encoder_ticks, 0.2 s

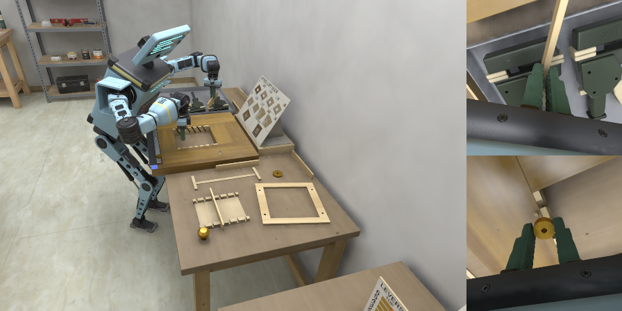R joints 114 55 -76 126 92 -99 -130, 417 -235 913, 0 0 -100, -35 94 -1, 25. L joints 124 67 -83 123 97 -97 -32, 421 306 936, 0 0 -100, -100 -1 0, 6. Torso joints 358. Base. Camera 977 -1548 1712, -18 82 -54, 97 23 4
3341,2678,1187,3481,3090,917,564,25,3456,2807,1099,3452,3146,944,1682,6,358,0,0,2048

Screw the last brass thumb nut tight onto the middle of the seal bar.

3339,2624,1191,3501,3095,908,431,0,3457,2807,1099,3452,3146,943,1682,0,358,0,0,2048
